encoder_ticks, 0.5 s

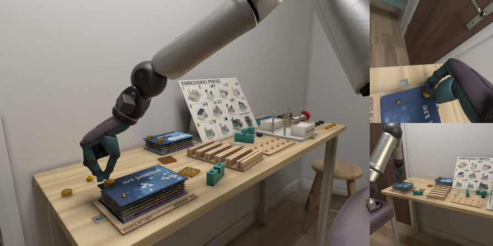R joints 13 38 41 96 -15 21 -19, 569 229 80, 0 0 -100, 69 73 0, 0, tips 16 41 122, 22 51 126, 6 50 124, -10 42 59, -21 41 53. Torso joints 585. Base. Camera 83 433 298, 71 -67 -21, -69 -72 -3
2195,2479,2520,3140,1873,2287,1830,0,16,41,122,22,51,126,6,50,124,-10,42,59,-21,41,53,585,0,0,2048

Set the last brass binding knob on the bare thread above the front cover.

2123,2594,2500,2919,1851,2396,1799,36,15,21,124,24,73,126,6,72,126,-10,41,66,-21,39,60,585,0,0,2048
